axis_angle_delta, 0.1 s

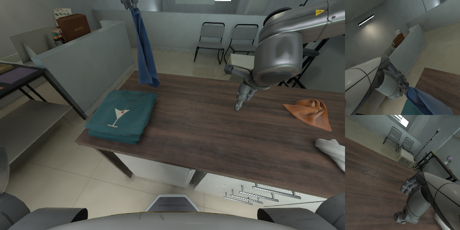R 481 -269 1063, 0 0 -100, 83 -56 0, 60, tips 12 13 134, 25 89 136, 7 89 136, -11 90 132. L 758 156 1322, 7 7 -99, -69 -71 -10, 0, tips 17 -40 134, 25 -51 135, 6 -52 136, -11 -51 132. Base. Head 0 49. Camera 134 -1 1378, 66 0 -75, 0 -100 0

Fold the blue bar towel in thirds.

right position: 0.0 0.1 0.0; gripper: 6.0; thumb: 0.0 0.1 0.0; index: 0.0 -0.1 0.0; middle: 0.0 0.0 0.0; ring: 0.0 0.0 0.0
left position: 0.0 0.1 0.0; thumb: 0.5 -4.0 -2.1; index: -0.7 2.2 -1.2; middle: -0.1 1.4 -0.8; ring: 0.0 -0.1 0.0
base: 0.0 -0.1 -0.2
head: 0.1 0.0
